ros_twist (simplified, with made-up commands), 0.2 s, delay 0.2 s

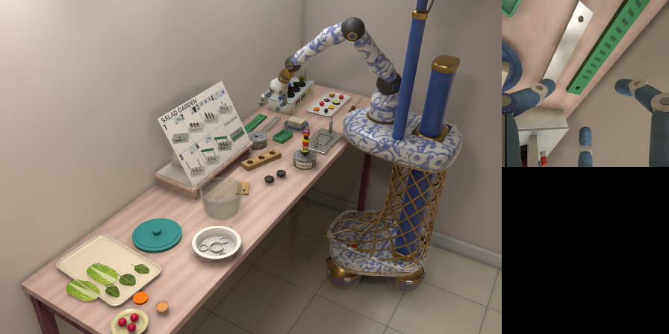R 572 183 997, 47 0 -88, 88 12 47, 82, tips 0 -49 146, 42 25 146, -43 25 146. Base. Camera -566 2096 2074, 46 -70 -55, -84 -55 0

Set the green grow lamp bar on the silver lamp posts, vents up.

twist: {linear: {x: 0.138, y: 0.146, z: -0.120}, angular: {x: 0.24, y: 0.22, z: -0.03}}
gripper: {position: 0.083}
thumb: {thumb_x: 0.000, thumb_y: 0.000, thumb_z: 0.000}
index: {index_x: 0.000, index_y: 0.000, index_z: 0.000}
middle: {middle_x: 0.000, middle_y: 0.000, middle_z: 0.000}
cmd_vel: {linear: {x: 0.000, y: 0.000}, angular: {z: 0.00}}
